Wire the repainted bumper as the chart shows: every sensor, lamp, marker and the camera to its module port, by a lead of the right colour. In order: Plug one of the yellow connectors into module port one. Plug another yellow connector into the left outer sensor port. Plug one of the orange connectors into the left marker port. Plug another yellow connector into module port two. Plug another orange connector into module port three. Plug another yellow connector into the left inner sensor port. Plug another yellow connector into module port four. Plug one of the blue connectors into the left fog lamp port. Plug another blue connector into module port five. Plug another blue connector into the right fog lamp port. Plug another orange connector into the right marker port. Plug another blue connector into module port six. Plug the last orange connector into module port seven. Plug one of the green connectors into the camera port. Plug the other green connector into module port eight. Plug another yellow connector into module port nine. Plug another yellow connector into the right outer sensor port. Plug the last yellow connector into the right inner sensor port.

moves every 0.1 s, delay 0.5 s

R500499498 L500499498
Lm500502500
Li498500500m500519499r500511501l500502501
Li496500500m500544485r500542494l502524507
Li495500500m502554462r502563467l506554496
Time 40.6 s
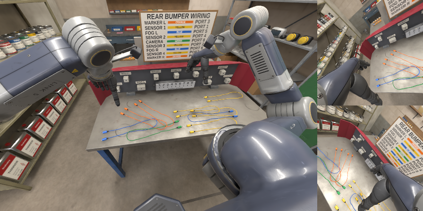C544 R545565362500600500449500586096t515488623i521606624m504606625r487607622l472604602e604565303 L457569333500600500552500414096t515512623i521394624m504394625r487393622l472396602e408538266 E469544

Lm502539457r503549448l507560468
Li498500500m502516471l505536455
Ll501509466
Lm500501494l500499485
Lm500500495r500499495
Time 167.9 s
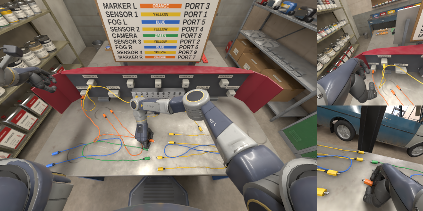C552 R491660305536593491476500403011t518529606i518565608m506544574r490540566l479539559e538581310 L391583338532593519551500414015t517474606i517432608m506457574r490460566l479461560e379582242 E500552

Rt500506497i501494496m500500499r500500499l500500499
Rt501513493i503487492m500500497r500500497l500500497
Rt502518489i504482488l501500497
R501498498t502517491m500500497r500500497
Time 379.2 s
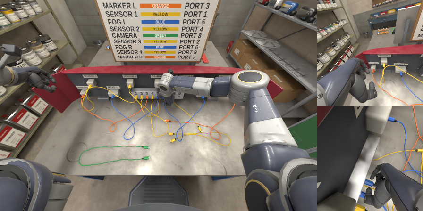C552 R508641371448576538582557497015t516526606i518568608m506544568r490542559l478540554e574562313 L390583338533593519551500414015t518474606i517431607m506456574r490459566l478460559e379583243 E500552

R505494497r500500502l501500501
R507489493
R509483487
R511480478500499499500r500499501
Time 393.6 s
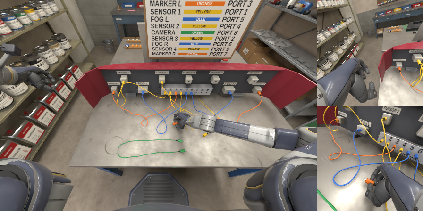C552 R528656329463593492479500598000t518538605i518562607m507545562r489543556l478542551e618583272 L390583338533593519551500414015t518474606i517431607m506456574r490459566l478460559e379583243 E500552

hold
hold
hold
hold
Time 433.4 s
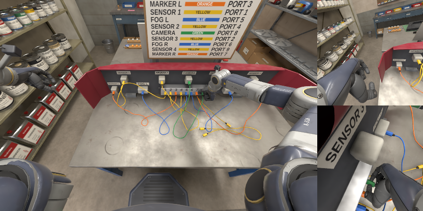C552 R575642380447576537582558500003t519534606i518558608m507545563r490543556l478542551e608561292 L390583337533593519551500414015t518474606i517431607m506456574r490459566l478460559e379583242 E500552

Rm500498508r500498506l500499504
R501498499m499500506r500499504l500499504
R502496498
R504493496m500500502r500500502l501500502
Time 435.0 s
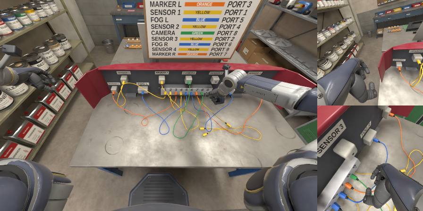C552 R579630363446579530584552514016t517525606i517568608m506543574r490540566l478539559e619550278 L390583338533593519551500414015t518474606i517431607m506456574r490459566l478460559e379583243 E500552

R498506474508474493500
R499509474509474494500
R499511473510473496500
R499511474510473496500
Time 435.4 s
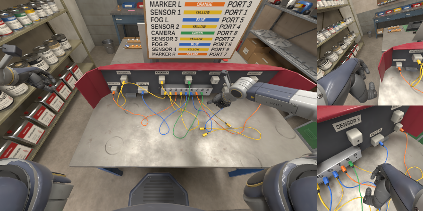C552 R579629350450585514578538550016t517525606i517568608m506543574r490540566l478539559e623545268 L390583338533593519551500414015t518474606i517431607m506456574r490459566l478460559e379583243 E500552

R499512474510474496500
R499513475509476496500
R499515479508480497500
R500517485506485498500
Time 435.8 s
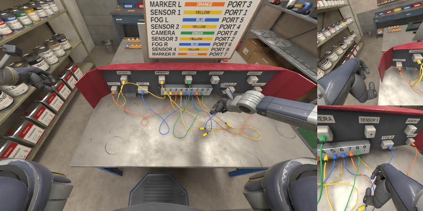C552 R578632339456590506556522580016t517525606i517568608m506543574r490540566l478539559e627545257 L390583338533593519551500414015t518474606i517431607m506456574r490459566l478460559e379583243 E500552

R500519491503491499500
R500519495501496499500
R500514498
R500508499500500500500
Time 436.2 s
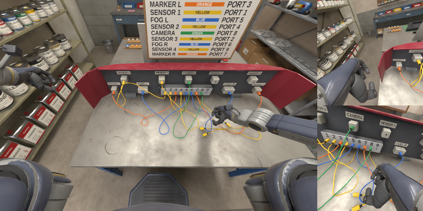C552 R578637328460592502521506598016t517525606i517568608m506543574r490540566l478539559e628544247 L390583338532593519551500414015t518474606i517431607m506456574r490459566l478460559e378583243 E500552

hold
R500501499
hold
hold
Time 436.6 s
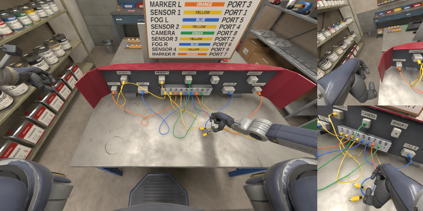C552 R578645323462593502505500600016t517525606i517568608m506543574r490540566l478539559e629548246 L390583338532593519551500414015t518474606i517431607m506456574r490459566l478460559e379583243 E500552

R494501494500498500500
R487504487501496500500
R482507483501494500500
R482508483500494500500
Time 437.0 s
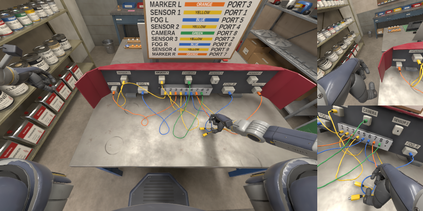C552 R578648323462593502505500600016t517525606i517568608m506543574r490540566l478539559e629551246 L390583338532593519551500414015t518474606i517431607m506456574r490459566l478460559e379583243 E500552

R488512489500496500500
R495514496
R499511504
R500506509
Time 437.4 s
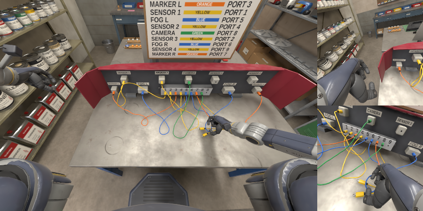C552 R574649320462593501501500600016t517525606i517568608m506543574r490540566l478539559e629554244 L390583338532593519551500414015t518474606i517431607m506456574r490459566l478460559e379583243 E500552

R500502512
R500500514
R499499513
R499501511
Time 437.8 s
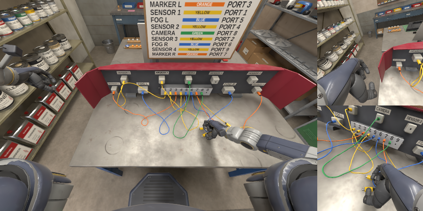C552 R569654317462593499496500600016t517525606i517568608m506543574r490540566l478539559e630561241 L390583338532593519551500414015t518474606i517431607m506456574r490459566l478460559e379583243 E500552

R500504506
R501507501
R501508498
R501509497
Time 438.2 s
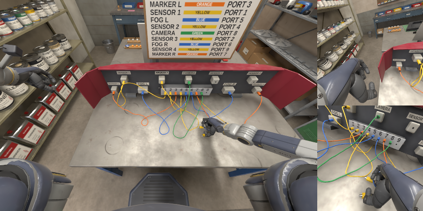C552 R569656322462593499496500600016t517525606i517568608m506543574r490540566l478539559e629562247 L390583338532593519551500414015t518474606i517431607m506456574r490459566l478460559e379583243 E500552

R501509497499500499500i499502503
Rt500501500
Ri499502504
R501508496i498503505
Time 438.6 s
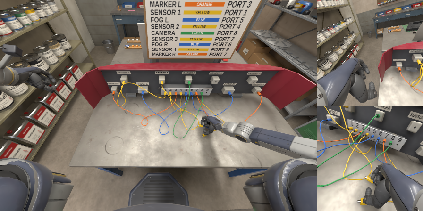C552 R569657325462592499496499600015t517525606i518567606m506543574r490540566l478539559e629563250 L390583338532593519551500414015t518474606i517431607m506456574r490459566l478460559e379583243 E500552

Ri498504505
Rt499500501i498505506
R503505496
R505500496i498505506
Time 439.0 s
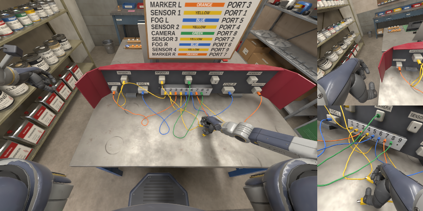C552 R569657325462593500496499600014t518526606i518566605m506543574r490540566l478539559e629564251 L390584338533593519551500414015t518474606i517431607m506456574r490459566l478460559e379583243 E500552

R507494497i498505506
R510488499t500500499
R508486499i499503501
R505487499i500498497
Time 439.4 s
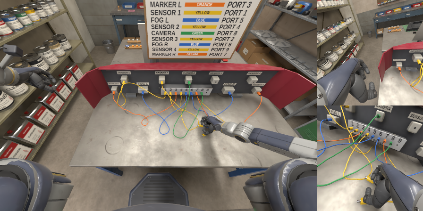C552 R569657325463593500496498600014t518526607i518566606m506543574r490540566l478539559e629565250 L390583338533593519551500414015t518474606i517431607m506456574r490459566l478460559e379583244 E500552

R503492498i501497496
Ri501497497
R500499499
hold
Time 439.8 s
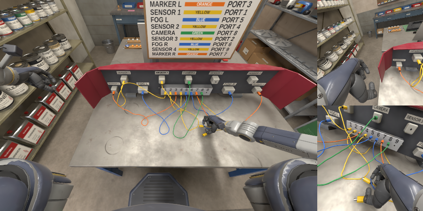C552 R572653325463593499496499600017t517526607i516572612m506543574r490540566l478539559e629558251 L390583338532593519551500414015t518474606i517431607m506456574r490459566l478460559e378583243 E500552

R500500500
R497504502500503500500
R492509506500506500500
R490513507500507500500
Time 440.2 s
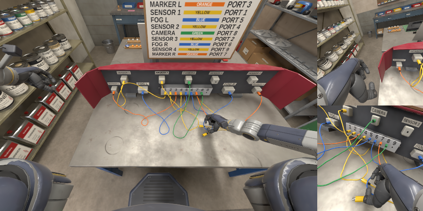C552 R573651324463593499496500600015t517526606i517569608m506543574r490540566l478539559e628552252 L390583338532593519551500414015t518474606i517431607m506456574r490459566l478460559e379583243 E500552

R492516506500506500500
R495515504500504500500
R497512501
R498507499
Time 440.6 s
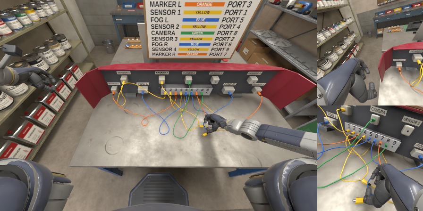C552 R572652325463593500499500600015t517526606i517568608m506543574r490540566l478539559e629555251 L390583338533593519551500414015t518474606i517431607m506456574r490459566l478460559e379583243 E500552

hold
hold
hold
hold
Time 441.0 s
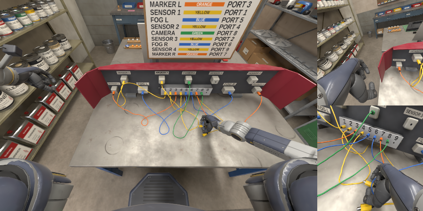C552 R569658328462593502507500600015t517526606i517568608m506543574r490540566l478539559e628573246 L390583338532593519551500414015t518474606i517431607m506456574r490459566l478460559e378583243 E500552

Ri500498500
Rt500504500i500495500
Ri500495500
Ri501495500
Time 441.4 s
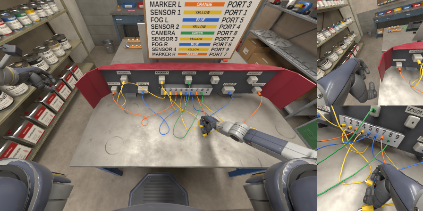C552 R568660328463593502507500600015t517526606i517568608m506543574r490540566l478539559e628575245 L390583338532593519551500414015t518474606i517431607m506456574r490459566l478460559e379583243 E500552

Rt501502500i501495500
Rt501502500i501495500
Rt500502500i500495500
Rt499503500i500495500
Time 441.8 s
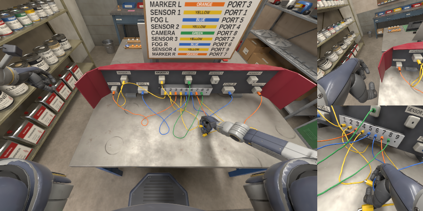C552 R568660328463593502507500600013t517527606i517566608m506543574r490540566l478539559e628575245 L390583338532593519551500414015t518474606i517431607m506456574r490459566l478460559e379583243 E500552

Rt500500499i500498499
Rt501509496i502490494m500500498r500500498l501500499
Rt502517491i504483489m500500497r500500497l501500497
Rt502521489i504481487m500500497r500500497
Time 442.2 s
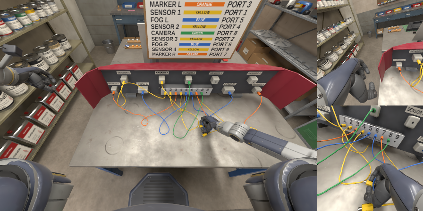C552 R568660328463593502507500600005t518531606i518560608m506543574r490540566l478539559e628575245 L390583338532593519551500414015t518474606i517431607m506456574r490459566l478460559e379583243 E500552

Rm500500497r500500497l501500497
R500497499t502520488i504481487m500500497r500500497
R500494499t502520488i504480487m500500497r500500497l501501498
R500486500m500500497r500500497l500500498
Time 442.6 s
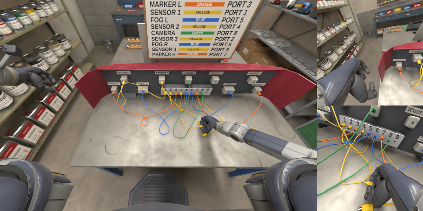C552 R568660328463593502507500600003t518533606i518557608m506543573r490540565l479539559e628575245 L390583338532593519551500414015t518474606i517431607m506456574r490459566l478460559e379583243 E500552

R500477500
R500468499t502521487i504479485m500500497r500501498l500500498
R500462499
R500466499
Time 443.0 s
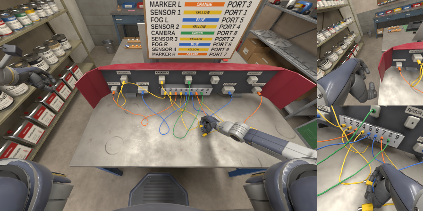C552 R568659328463593502507500600002t518534606i519557608m506544569r490540561l479539555e628575245 L390583338532593519551500414015t518474606i517431607m506456574r490459566l478460559e379583243 E500552

R499475499i504479485m500501498r500501498l500501499
R500486499
hold
Rr499502499l500501499
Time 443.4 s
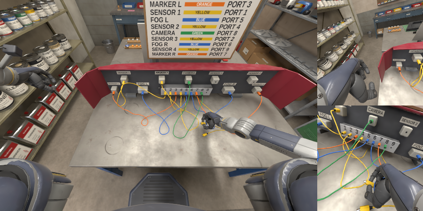C552 R568648328463593502507500600001t518534607i519557609m506544565r490540558l479539553e629567246 L390583338532593519551500414015t518474606i517431607m506456574r490459566l478460559e378583243 E500552

R500500499
hold
hold
R501499501500502501500
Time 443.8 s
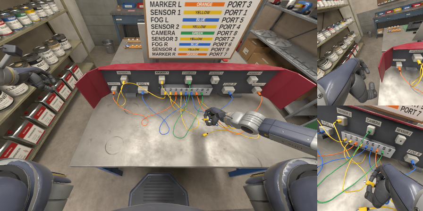C552 R569639328463593502507500600002t518534607i519557609m506545563r490541556l478540552e629555246 L390583338532593519551500414015t518474606i517431607m506456574r490459566l478460559e379583243 E500552

R503499503498506501500
R505499506496512502500
R507499510494517503500
R509499514492522504500
R510498516490525505500
R510498516490527505500
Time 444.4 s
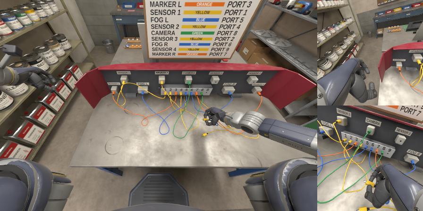C552 R568639328462592503508500600002t518534607i519557609m506545563r490543556l478541551e629555246 L390583338532593519551500414015t518474606i517431607m506456574r490459566l478460559e379583243 E500552

R510498516490527505500
R510498516490527505500
R511497516492527506500
R511498515494527508500
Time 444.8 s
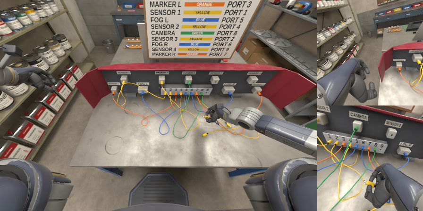C552 R571638333459591504531510594002t518534607i519557609m506545563r490543556l478541551e629562247 L390583338532593519551500414015t518474606i517431607m506456574r490459566l478460559e378583243 E500552

R511498515495526510500
R510498515495526510500e496512511
R510498515496527510500e495512512
R509499515496526510500
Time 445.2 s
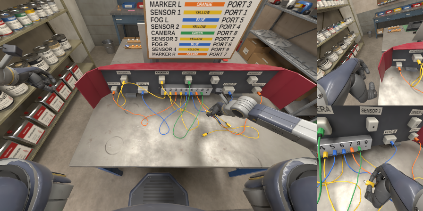C552 R575638340454588508564527571002t518534607i519557609m506545563r490543556l478541551e628565256 L390583338532593519551500414015t518474606i517431607m506456574r490459566l478460559e379583243 E500552

R509500516497523509500
R507503517498518507500
R505506519498513505500
R503508520499507503500
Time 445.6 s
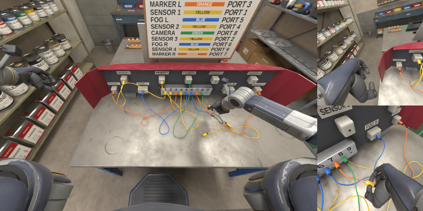C552 R580636348447582521582543538002t518534607i519557609m506545563r490543556l478541551e626569261 L390583338532593519551500414015t518474606i517431607m506456574r490459566l478460559e378583243 E500552

R501509519
R500507514
R500505509
R500502504
